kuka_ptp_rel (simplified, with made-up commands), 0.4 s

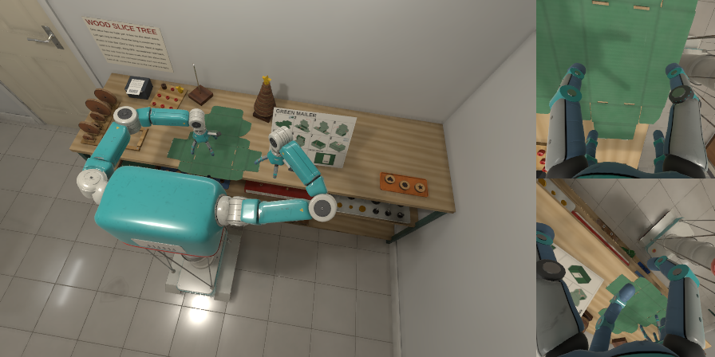R joints 15 105 15 128 -60 101 136, 275 -396 1112, 0 0 -100, 0 100 0, 126, tips 0 -98 106, 46 0 123, 0 88 115, 7 0 111. L joints 89 20 -79 82 -90 83 -52, 444 -9 921, -1 -1 -100, -65 -76 1, 126, tips 0 73 123, 73 0 123, 0 -73 123, -73 0 123. Torso joints 443. Base. Camera -317 -394 2176, 44 2 -90, 14 -99 5

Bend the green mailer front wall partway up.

R: PTP_REL {A1 0.02, A2 0.07, A3 -0.03, A4 0.02, A5 0.04, A6 -0.06, A7 0.00}
L: PTP_REL {A1 -6.08, A2 -5.09, A3 -4.25, A4 -9.72, A5 -4.57, A6 -6.46, A7 -8.90}
